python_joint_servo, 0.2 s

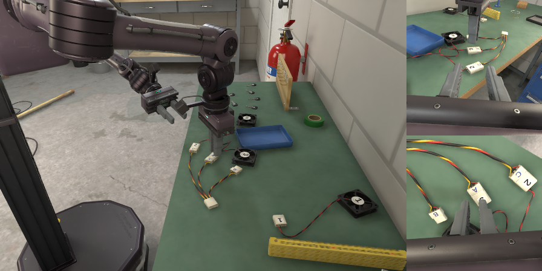R joints 91 92 -107 101 -74 -2 108, 358 -492 39, 0 2 -100, 17 99 2, 13. L joints 44 5 -90 86 -8 -5 -136, 342 -321 70, 7 -96 -27, -100 -7 -1, 35. Torso joints 725. Camera -35 -1026 491, 47 71 -52, 82 -57 -3
right.servo_j([1.597, 1.601, -1.865, 1.765, -1.297, -0.032, 1.893])
right.gripper.move(0.013)
left.servo_j([0.769, 0.092, -1.571, 1.504, -0.134, -0.083, -2.376])
left.gripper.move(0.035)
torso.move(0.725)

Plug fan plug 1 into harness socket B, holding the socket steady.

right.servo_j([1.569, 1.508, -1.846, 1.653, -1.316, 0.013, 2.254])
left.servo_j([0.769, 0.093, -1.571, 1.506, -0.133, -0.084, -2.376])
